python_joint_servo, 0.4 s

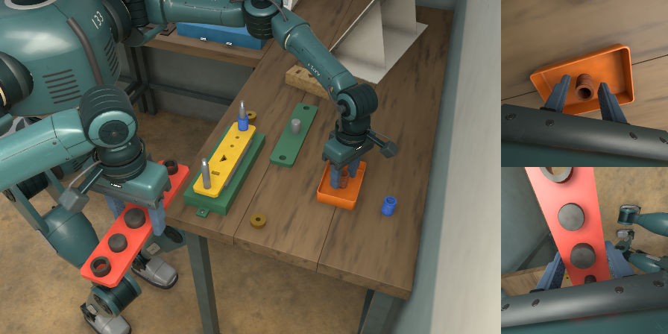R joints 104 46 -85 100 -77 102 -46, 449 -202 210, -2 1 -100, -98 -22 1, 58. L joints 93 22 -111 48 -75 77 7, 621 223 29, 0 1 -100, -31 -95 -1, 44. Torso joints 318. Base. Camera 845 -474 765, -40 59 -70, 84 55 -2
right.servo_j([1.808, 0.798, -1.486, 1.753, -1.339, 1.787, -0.800])
right.gripper.move(0.058)
left.servo_j([1.616, 0.376, -1.933, 0.840, -1.310, 1.349, 0.117])
left.gripper.move(0.044)
torso.move(0.318)
base.move(0.000, 0.000, 0.000)

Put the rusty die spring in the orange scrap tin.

right.servo_j([1.815, 0.796, -1.481, 1.752, -1.333, 1.794, -0.797])
right.gripper.move(0.046)
left.servo_j([1.671, 0.416, -1.915, 0.906, -1.313, 1.352, 0.141])
